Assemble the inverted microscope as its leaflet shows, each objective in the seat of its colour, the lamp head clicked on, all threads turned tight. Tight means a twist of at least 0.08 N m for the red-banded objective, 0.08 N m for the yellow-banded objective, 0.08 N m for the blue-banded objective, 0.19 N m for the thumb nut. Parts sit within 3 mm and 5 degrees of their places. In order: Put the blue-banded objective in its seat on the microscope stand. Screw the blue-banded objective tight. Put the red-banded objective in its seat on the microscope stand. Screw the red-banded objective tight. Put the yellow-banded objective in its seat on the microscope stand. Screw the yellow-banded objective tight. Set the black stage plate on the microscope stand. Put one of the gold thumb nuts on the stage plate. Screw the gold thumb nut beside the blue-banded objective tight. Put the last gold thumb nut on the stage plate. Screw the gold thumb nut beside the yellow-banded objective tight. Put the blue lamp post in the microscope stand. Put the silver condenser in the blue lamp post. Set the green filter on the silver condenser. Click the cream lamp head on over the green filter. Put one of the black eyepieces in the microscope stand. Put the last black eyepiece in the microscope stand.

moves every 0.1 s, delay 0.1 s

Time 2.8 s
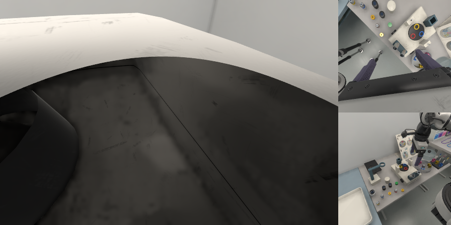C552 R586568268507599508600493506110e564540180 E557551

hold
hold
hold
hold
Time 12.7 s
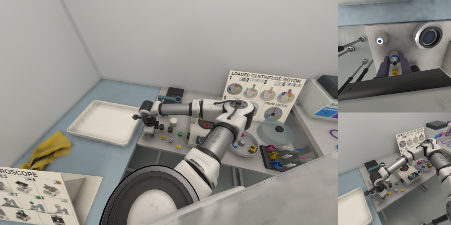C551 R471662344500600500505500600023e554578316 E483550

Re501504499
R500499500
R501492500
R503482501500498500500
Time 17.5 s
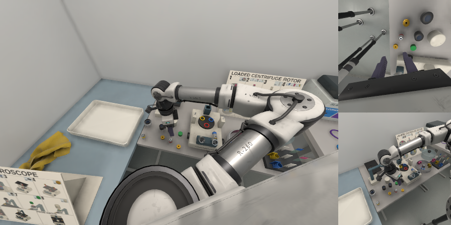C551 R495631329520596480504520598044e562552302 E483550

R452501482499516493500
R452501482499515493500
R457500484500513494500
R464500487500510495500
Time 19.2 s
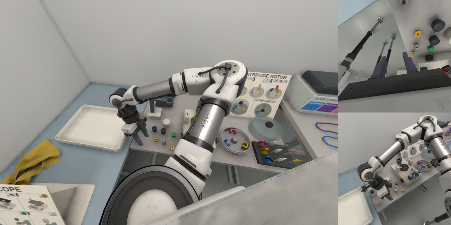C551 R466631319526593473534518592044e535550325 E483550

B510495441
B511494435
B512493430
B513492426
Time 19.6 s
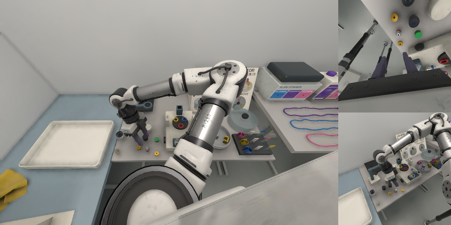C551 R466631319526593473534518592044e534550325 E483550

B514492423
B514492422
B514492422
B513493423
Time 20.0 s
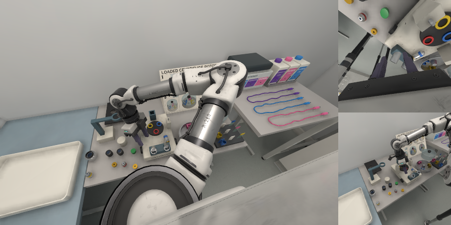C551 R466631319526593473534518592044e533550325 E483550

B513493426
B512493431
B512493436
B510494442
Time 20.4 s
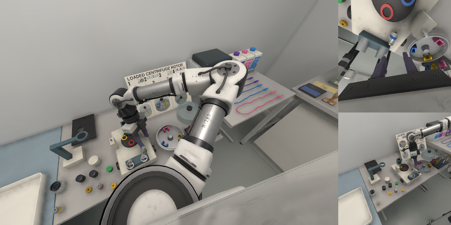C551 R466631319526593473534518592044e534550324 E483550

R500500500 B509495449
B508496458
B506497467
B504498477
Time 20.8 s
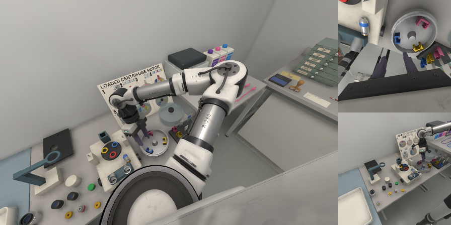C551 R466631319526593473534518592044e537550324 E483550

B502499486
hold
hold
hold
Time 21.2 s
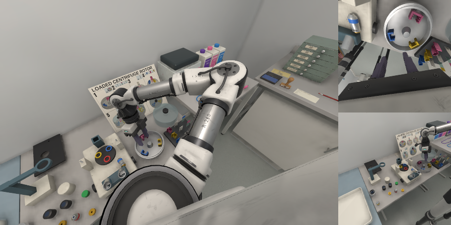C551 R466631319526593473534518592044e537550325 E483550

hold
hold
R492497495500502499500
R482494489500505497500
R471492482500509494500
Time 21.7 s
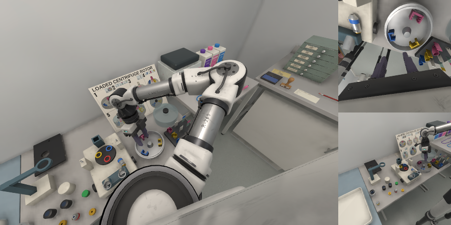C551 R464630317527592472536517592044e533549327 E483550

R465492478501513492500
R463498478501514491500
R464506481501514490500
R465516484501514490500
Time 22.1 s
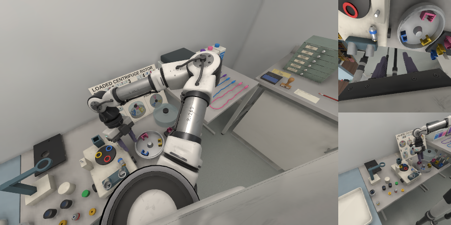C551 R451628310531590469552512585044e519547332 E483550

R466522486501514491500
R473524489501511493500
R481522491501508495500
R490516494
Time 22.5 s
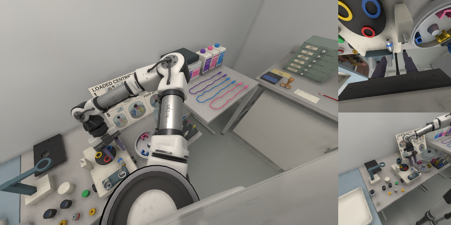C551 R437637303537585463568502573044e499552338 E483550

R497509497
R500504499
hold
hold
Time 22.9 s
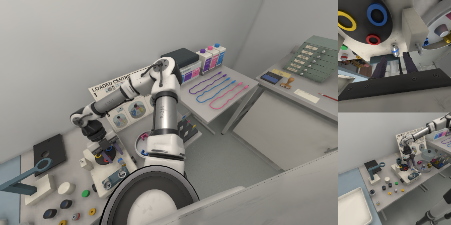C551 R435642301538585463570500571044e494555339 E483550

hold
R502504499
R504509498501500501500
R506514497502500501500
R507516495
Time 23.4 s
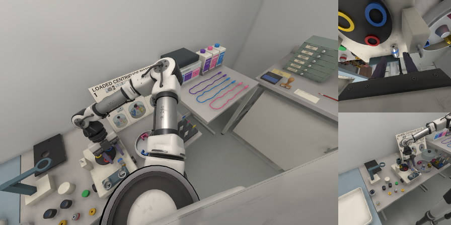C551 R436644301537586464570500571044e495556339 E483550

R506514495
R505511495
R503508497
R502505498
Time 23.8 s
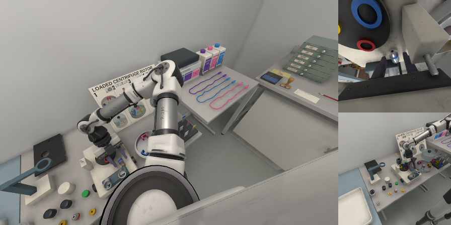C551 R439650299537586464570499571044e495558340 E483550

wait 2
R500500500
hold
R500500500500500500460
R500500500500500500460
R500500500500500500460
hold
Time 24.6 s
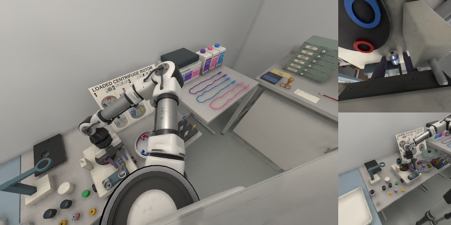C551 R439651298537586464570499571044e495558340 E483550

hold
R500500500500500500471
hold
hold
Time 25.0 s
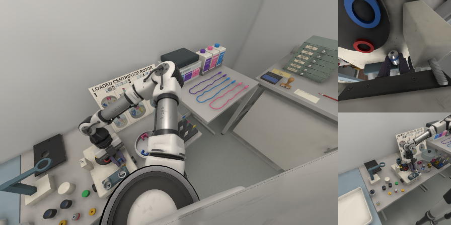C551 R439651298537586464570499571022e495558340 E483550

R500499500
R500491500499499502500
R499481501498497505500
R496466505495492512500
R493455510491487519500
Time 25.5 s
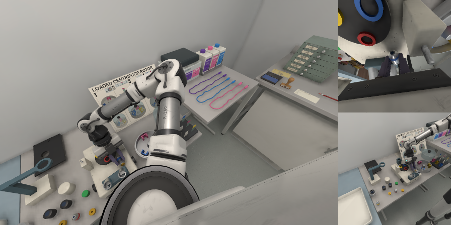C551 R438645299533587464568505574022e498556339 E483550

R491455519489484524500
R489461526490483526500
R488470533491483527500
R489479537493482528500
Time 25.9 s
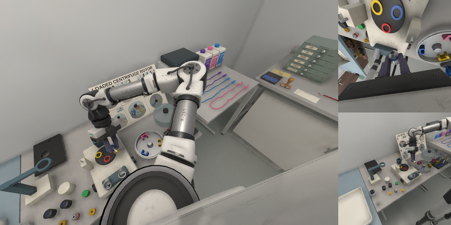C551 R433626310508589455536540584022e519559336 E483550

R492488540494483528500
R496496541496483528500
R501504539498483529500
R505511537499484529500
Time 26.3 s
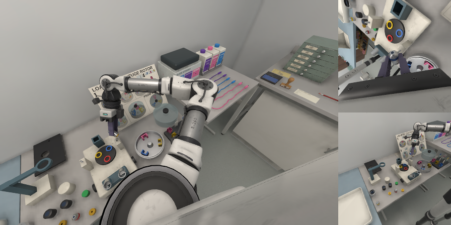C551 R432624327483584448494552585022e529576333 E483550

R508519533500485530500
R508526529502485530500
R507531526503486530500
R506535523504487530500
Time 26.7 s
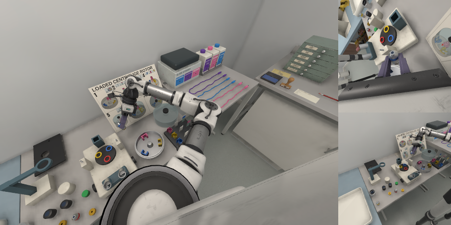C551 R434632339463573443458542581022e535592329 E483550

R505540519506488530500
R504544516507489529500
R502542511506491525500
R500536506505494519500
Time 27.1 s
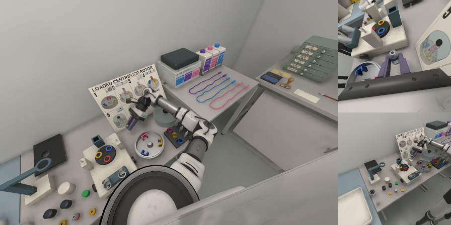C551 R436650346445557439433512573022e535614320 E483550

R499525503503497510500
R500514501502499503500
R500506500
R500501500500500500500
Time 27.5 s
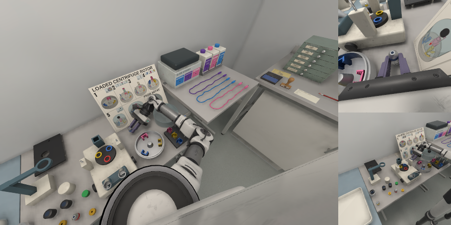C551 R436660347440552439429500570022e533624316 E483550

hold
hold
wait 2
R500502500
R500503500
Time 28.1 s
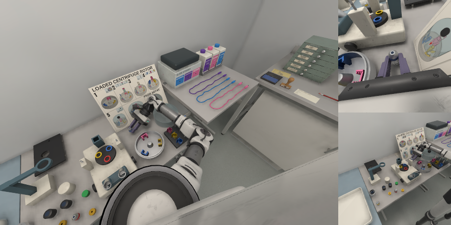C551 R436660347440552439429500570022e532624316 E483550

R500504500
R500504500
R500503500
R500502500
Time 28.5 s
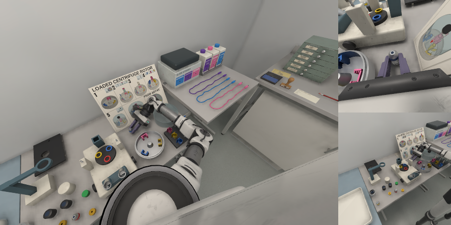C551 R436662347440551439429500570022e532624316 E483550

R500502500
R500502500
hold
R500501500
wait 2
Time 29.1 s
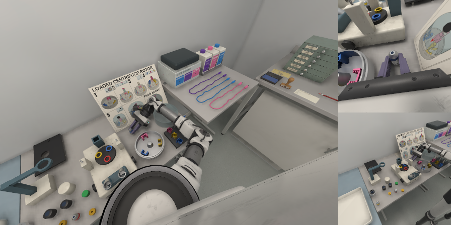C551 R436662347440551439429500570022e532625316 E483550

R500501500500500500511
hold
hold
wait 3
R502498502
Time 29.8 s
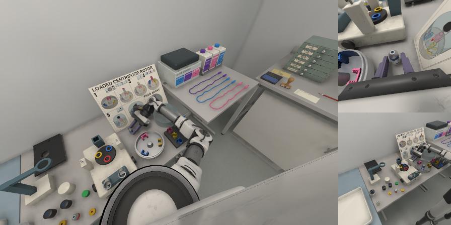C551 R436663347440551439429500570033e532625316 E483550

R506495506
R512490512502499500500
R520484518505498500500
R527477519511495498500
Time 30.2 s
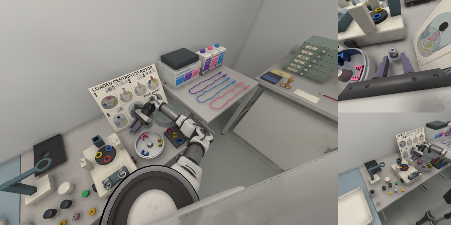C551 R439660350440552439428500570033e533623316 E483550

R533472515519492497500
R533468505524488495500
R530466493526486494500
R520467484526484493500
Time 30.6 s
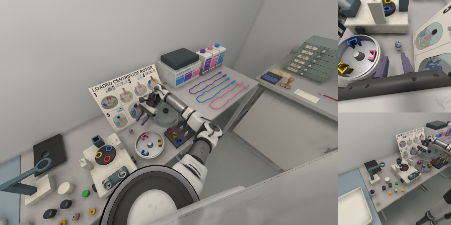C551 R453647355452572450419484556033e544609317 E483550

R508470479524484492500
R491476479522483491500
R475485482522482490500
R464499489521480489500
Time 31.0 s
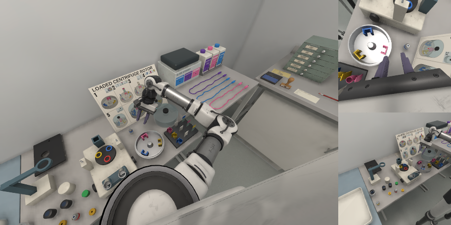C551 R454635348472591470406479527033e546596320 E483550

R461514497520480489500
R466524503517482489500
R477529506513486490500
R487528505509490493500
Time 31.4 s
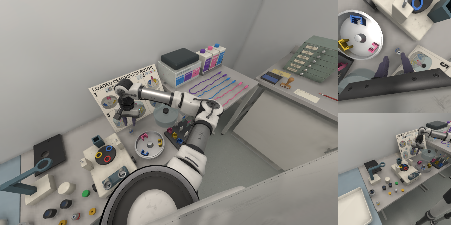C551 R441640346491599490400491498033e534590330 E483550

R495522503506493495500
R499513502503496497500
R500506501
R500501500
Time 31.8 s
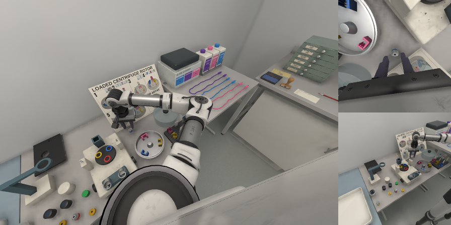C551 R437649348501600500401500486033e527589333 E483550

hold
hold
R500506501501500500511
R500513502501499500500
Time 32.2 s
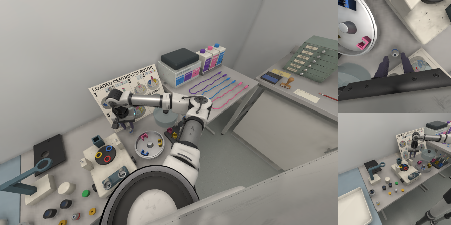C551 R437650348500600500401500486033e527590333 E483550

R500518502
R500521501
R499519500
R500515500
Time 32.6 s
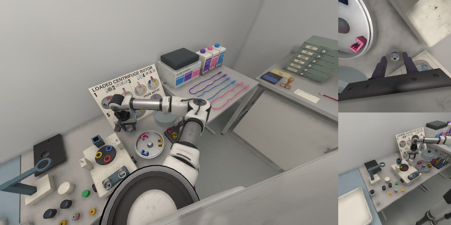C551 R437659348500600500401500485044e526593333 E483550

R500511500
R500507500
R500503501
hold
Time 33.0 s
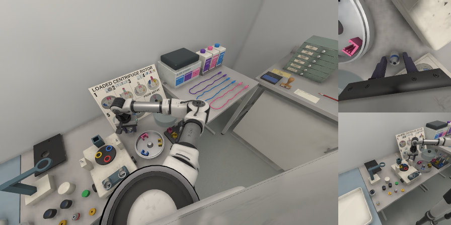C551 R437662348500600500401500485044e526594333 E483550

R500500500
hold
R500500500500500500460
R500500500500500500460e500504499
R500500500500500500460
hold
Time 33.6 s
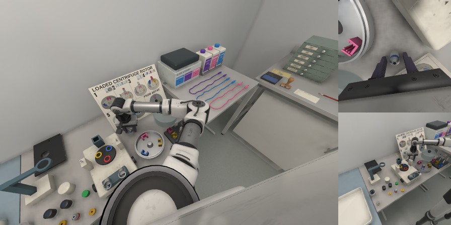C551 R437662349500600500401500485044e526595332 E483550

hold
R500500500500500500467
hold
hold
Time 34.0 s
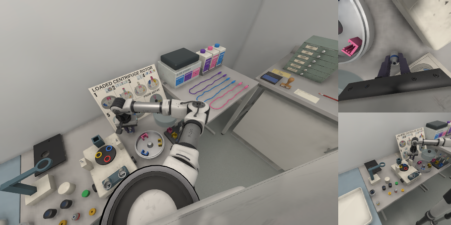C551 R437662349500600500401500485022e526595332 E483550

R500499500
R500492500500499500500
R500482499500497500500
R499467498500491500500
R497456495500486500500
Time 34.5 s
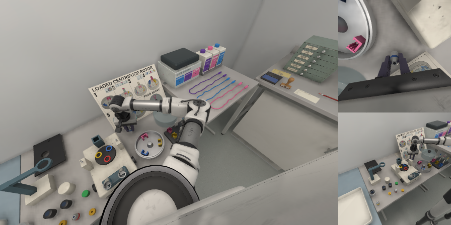C551 R437657348500600500402500481022e526593333 E483550

R493455491500483500500
R490459486500482499500e491482506
R487464482500482499500e489486506
R485469479499483500500e487486506
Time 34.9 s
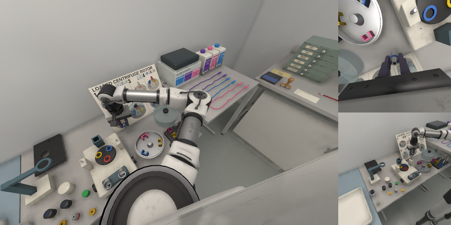C551 R433636343500600501411501454022e523583336 E483550

R484475476499483500500
R482481472500482500500
R481488468500482500500
R481495466500483500500
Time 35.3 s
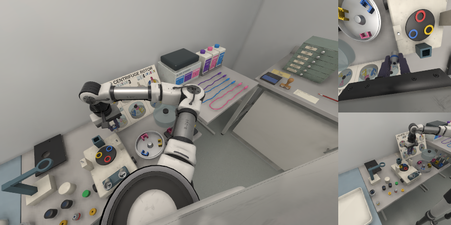C551 R426629333500600500424500435022e517579338 E483550

R482507466500483500500
R484518468499483500500
R488526477499486500500
R494529487500490500500
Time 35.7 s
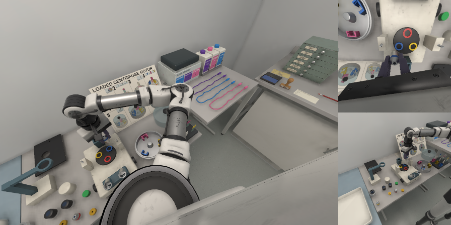C551 R419633319501600500443500418022e508580340 E483550

R497523495500494501500
R499514499
R500506500
R501502500500500500500
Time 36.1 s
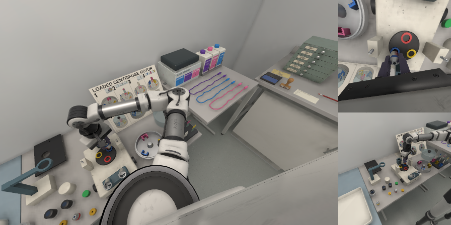C551 R418642316500600500449500414022e505584340 E483550

hold
R500499500
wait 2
R499502500
R498504500501500499500
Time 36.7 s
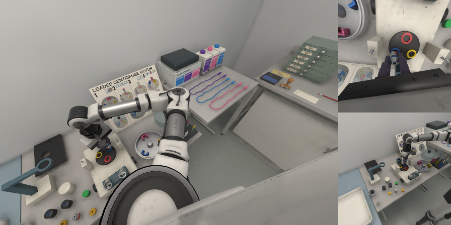C551 R418642316500600500449500414022e505584340 E483550

R498505499
R499505499500500500500
R500505500
R500505501
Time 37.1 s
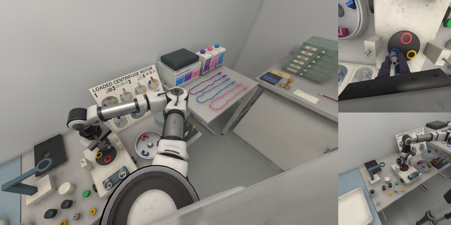C551 R417644316501600501449501414022e504585340 E483550

R500504500
R500502500500504500500
R500501500500522500500e501506500
R500501500500542500500
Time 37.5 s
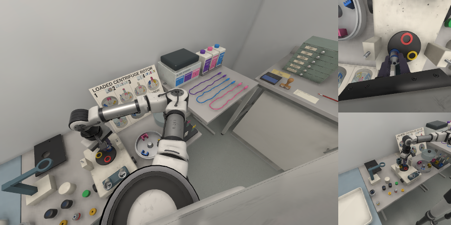C551 R417645316501600500448501415022e504586340 E483550

R500501500500551500500e501511499
R500501500500553500500
R500501500500554500500
R500501500500554500500e500511498
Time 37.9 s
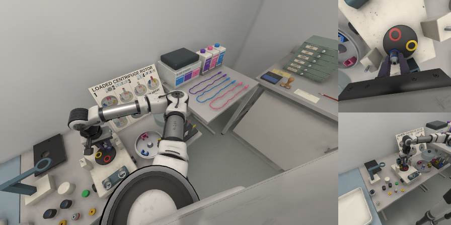C551 R417644316501600500403501477022e505589340 E483550

R499501500500553500500
R499501500500553500500
R499501500500554500500e499512498
R499501500500554500500
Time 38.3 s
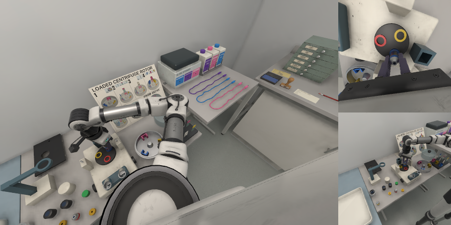C551 R417644316501600500411501545022e504592339 E483550

R499501500500553500500e500501500
R499501500500553500500e501492502
R499501500500554500500
R499501501500554500500
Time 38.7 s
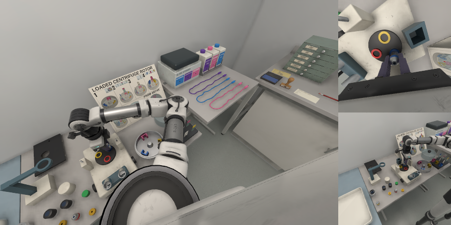C551 R417644316501600500479500598022e505593339 E483550

R498501501500553500500
R498501501500553500500e499495501
R498501501500554500500
R499501501500554500500
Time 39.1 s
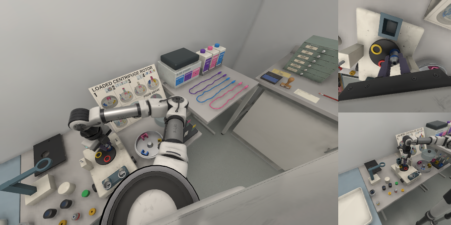C551 R417644316501600500546500589022e504594339 E483550

R499501502500554500500
R499501502500553500500e499500500
R499501502500553500500e500494501
R499501502500554500500
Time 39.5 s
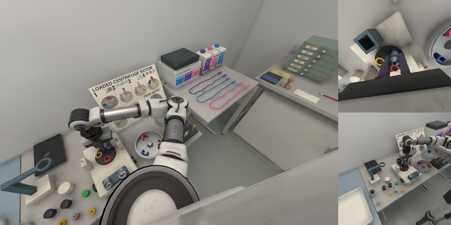C551 R417644316501600500596499529022e505594339 E483550

R499501502500554500500
R499501502500554500500
R500501502500554500500
R500501502500550500500
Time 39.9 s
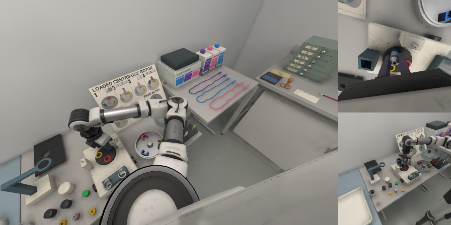C551 R417645316501600500583500444022e504597338 E483550

R500501502500531500500
R500501502500512500500
hold
hold
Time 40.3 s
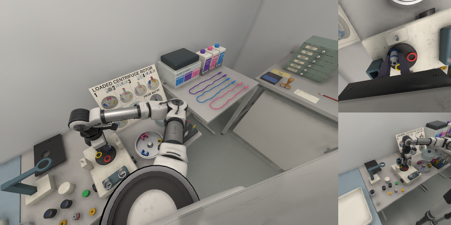C551 R417645316501600500556500417022e504598338 E483550

R500500500
hold
hold
hold
R500500501500500500510
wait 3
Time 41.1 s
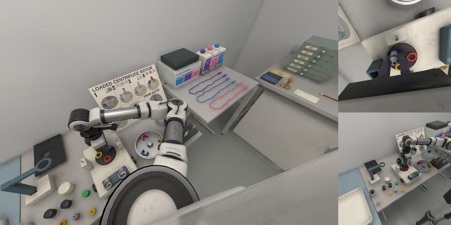C551 R417645316501600500555500417030e504598338 E483550

hold
hold
R500500499500498500500
R500501500500481500500
R500501501500459500500
